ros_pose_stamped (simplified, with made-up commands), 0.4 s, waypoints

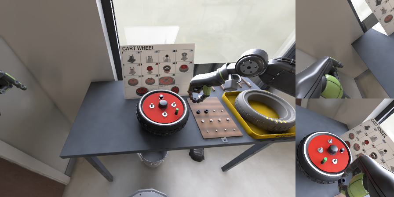R 450 -233 158, 0 -1 -100, 67 74 -1, 5, tips 16 32 124, 16 59 125, 6 45 63, -11 42 56, -22 42 51. L 401 410 252, 0 0 -100, -100 0 0, 72, tips 16 12 123, 15 -105 124, 6 -44 74, -10 -40 66, -21 -39 59. Base. Head -4 45. Camera 102 -5 523, 71 -5 -71, -7 -100 0
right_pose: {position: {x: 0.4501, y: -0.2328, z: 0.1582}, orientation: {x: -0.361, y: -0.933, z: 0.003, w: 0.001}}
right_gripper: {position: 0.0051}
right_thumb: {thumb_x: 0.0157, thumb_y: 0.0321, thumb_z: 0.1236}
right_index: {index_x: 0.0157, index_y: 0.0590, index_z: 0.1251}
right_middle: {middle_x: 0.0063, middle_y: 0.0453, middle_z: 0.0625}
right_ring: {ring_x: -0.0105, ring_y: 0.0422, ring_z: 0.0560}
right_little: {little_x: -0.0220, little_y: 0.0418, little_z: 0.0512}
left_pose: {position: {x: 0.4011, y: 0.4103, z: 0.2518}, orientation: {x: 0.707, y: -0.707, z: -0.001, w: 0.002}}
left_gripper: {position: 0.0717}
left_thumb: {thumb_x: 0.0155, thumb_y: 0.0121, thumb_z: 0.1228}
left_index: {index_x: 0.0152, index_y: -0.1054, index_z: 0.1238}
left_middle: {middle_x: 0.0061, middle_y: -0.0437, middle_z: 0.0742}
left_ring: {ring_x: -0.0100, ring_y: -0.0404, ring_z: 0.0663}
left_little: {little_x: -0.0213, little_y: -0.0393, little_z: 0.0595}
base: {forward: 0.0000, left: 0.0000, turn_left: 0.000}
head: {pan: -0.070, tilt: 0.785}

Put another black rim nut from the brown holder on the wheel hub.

right_pose: {position: {x: 0.4271, y: -0.1363, z: 0.1582}, orientation: {x: -0.330, y: -0.944, z: 0.001, w: 0.001}}
right_gripper: {position: 0.0002}
right_thumb: {thumb_x: 0.0170, thumb_y: 0.0424, thumb_z: 0.1205}
right_index: {index_x: 0.0177, index_y: 0.0491, index_z: 0.1221}
right_middle: {middle_x: 0.0062, middle_y: 0.0454, middle_z: 0.0631}
right_ring: {ring_x: -0.0107, ring_y: 0.0425, ring_z: 0.0556}
right_little: {little_x: -0.0214, little_y: 0.0410, little_z: 0.0514}
left_pose: {position: {x: 0.4012, y: 0.4107, z: 0.2515}, orientation: {x: 0.707, y: -0.707, z: -0.001, w: 0.002}}
left_gripper: {position: 0.0714}
left_thumb: {thumb_x: 0.0156, thumb_y: 0.0121, thumb_z: 0.1228}
left_index: {index_x: 0.0147, index_y: -0.1053, index_z: 0.1240}
left_middle: {middle_x: 0.0061, middle_y: -0.0434, middle_z: 0.0744}
left_ring: {ring_x: -0.0101, ring_y: -0.0406, ring_z: 0.0664}
left_little: {little_x: -0.0211, little_y: -0.0393, little_z: 0.0593}
base: {forward: 0.0000, left: 0.0001, turn_left: 0.000}
